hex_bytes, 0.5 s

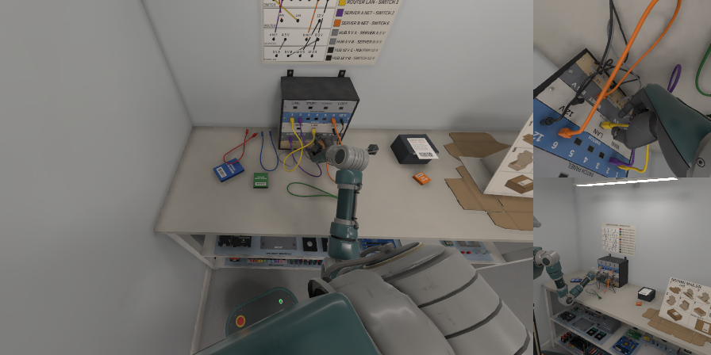R 194 508 537, -29 1 96, 0 100 -1, 9, tips 15 30 124, 15 63 126, 6 44 75, -10 40 66, -22 39 60. Base. Camera 632, 0 82 58, 100 0 0

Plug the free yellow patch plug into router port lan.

7FC8058D6800800800E84800800800800800800800800800800800800800800800800800800
